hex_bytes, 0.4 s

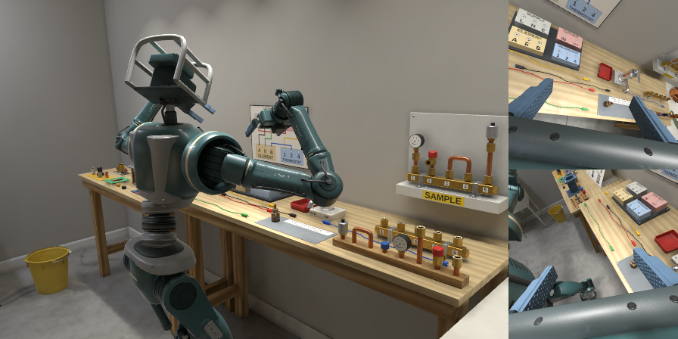R 25 196 1457, -41 55 73, 89 7 44, 110. L -219 164 1857, 73 65 20, 54 -38 -75, 110. Base. Camera 594, -1 22 98, 100 4 0

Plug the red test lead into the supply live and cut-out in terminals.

80080080080080080000080080080080080080000096FB8D836
